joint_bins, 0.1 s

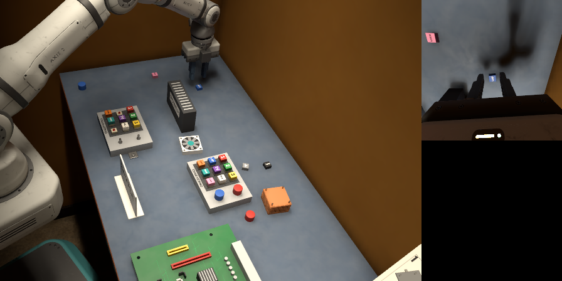R joints -6 58 65 -1 57 -67, 744 71 47, -1 -1 -100, 96 -29 0, 32. Torso joints 495. Camera -57 -707 880, 54 45 -71, 73 -68 12

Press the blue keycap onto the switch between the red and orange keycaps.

131 128 132 128 125 125 75 128
